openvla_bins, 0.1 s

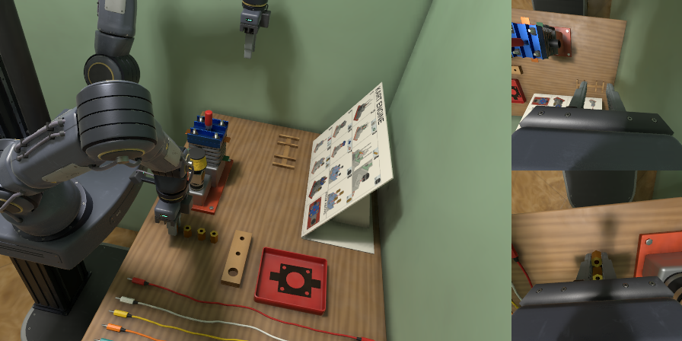R -205 141 974, -10 73 68, 19 -66 73, 17. L -17 -337 1085, -10 73 67, 18 -65 74, 36. Base. Camera 1623, 10 -73 -68

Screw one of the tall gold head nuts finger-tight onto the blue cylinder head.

129 119 120 128 128 128 1 128 128 128 128 128 128 84 128 128 128
